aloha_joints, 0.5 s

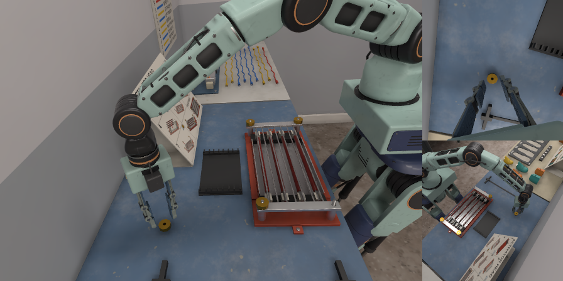R joints -30 65 -14 60 16 57 74, 626 247 57, 0 0 -100, -86 -50 0, 40. Torso joints 403. Base. Camera 446 658 564, 8 -81 -57, -100 -4 -8
[-0.516, 1.129, -0.252, 1.054, 0.274, 0.993, 1.297, 0.29, 0.403, 0.000, 0.000, 0.000]

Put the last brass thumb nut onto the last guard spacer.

[-0.510, 1.155, -0.248, 1.045, 0.278, 0.972, 1.294, 0.29, 0.403, 0.000, 0.000, 0.000]
